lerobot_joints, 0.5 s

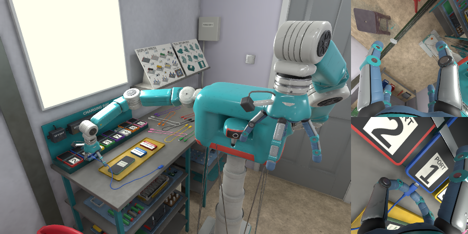R joints 42 81 -57 66 -98 77 -2, 405 -677 35, -10 -20 -97, -100 4 9, 7, tips 0 -10 110, 98 0 106, 0 10 110, -98 0 107. L joints 127 34 -104 27 -52 114 -70, 539 219 486, 0 -1 -100, 0 -100 1, 126, tips 0 73 123, 73 0 123, 0 -73 123, -73 0 123. Torso joints 508. Base. Camera 983 247 741, -76 -49 -42, -54 84 -2
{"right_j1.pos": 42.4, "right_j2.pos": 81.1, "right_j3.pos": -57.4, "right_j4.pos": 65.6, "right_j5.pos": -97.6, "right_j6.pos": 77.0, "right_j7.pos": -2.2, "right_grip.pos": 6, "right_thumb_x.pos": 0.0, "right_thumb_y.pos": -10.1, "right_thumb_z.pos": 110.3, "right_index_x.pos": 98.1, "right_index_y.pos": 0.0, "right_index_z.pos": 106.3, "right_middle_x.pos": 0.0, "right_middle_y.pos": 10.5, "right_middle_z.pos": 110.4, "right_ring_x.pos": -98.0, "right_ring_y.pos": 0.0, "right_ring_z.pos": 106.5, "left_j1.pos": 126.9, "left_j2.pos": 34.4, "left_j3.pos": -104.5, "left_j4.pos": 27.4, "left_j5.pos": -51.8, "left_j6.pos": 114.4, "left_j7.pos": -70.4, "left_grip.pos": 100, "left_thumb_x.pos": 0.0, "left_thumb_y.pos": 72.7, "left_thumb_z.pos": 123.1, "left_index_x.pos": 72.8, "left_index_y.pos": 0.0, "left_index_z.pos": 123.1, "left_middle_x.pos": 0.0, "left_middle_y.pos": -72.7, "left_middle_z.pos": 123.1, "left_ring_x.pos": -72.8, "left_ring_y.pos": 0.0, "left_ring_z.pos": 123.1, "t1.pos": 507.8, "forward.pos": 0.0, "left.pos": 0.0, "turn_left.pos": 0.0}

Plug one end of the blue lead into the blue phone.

{"right_j1.pos": 42.4, "right_j2.pos": 81.2, "right_j3.pos": -57.4, "right_j4.pos": 65.5, "right_j5.pos": -97.7, "right_j6.pos": 77.0, "right_j7.pos": -2.3, "right_grip.pos": 0, "right_thumb_x.pos": 0.0, "right_thumb_y.pos": 13.8, "right_thumb_z.pos": 84.7, "right_index_x.pos": 91.6, "right_index_y.pos": 0.0, "right_index_z.pos": 111.8, "right_middle_x.pos": 0.0, "right_middle_y.pos": -20.6, "right_middle_z.pos": 69.4, "right_ring_x.pos": -91.8, "right_ring_y.pos": 0.0, "right_ring_z.pos": 111.7, "left_j1.pos": 127.0, "left_j2.pos": 34.5, "left_j3.pos": -104.4, "left_j4.pos": 27.6, "left_j5.pos": -51.8, "left_j6.pos": 114.4, "left_j7.pos": -70.3, "left_grip.pos": 100, "left_thumb_x.pos": 0.0, "left_thumb_y.pos": 72.7, "left_thumb_z.pos": 123.1, "left_index_x.pos": 72.8, "left_index_y.pos": 0.0, "left_index_z.pos": 123.1, "left_middle_x.pos": 0.0, "left_middle_y.pos": -72.8, "left_middle_z.pos": 123.1, "left_ring_x.pos": -72.8, "left_ring_y.pos": 0.0, "left_ring_z.pos": 123.1, "t1.pos": 507.8, "forward.pos": 0.1, "left.pos": 0.0, "turn_left.pos": 0.0}
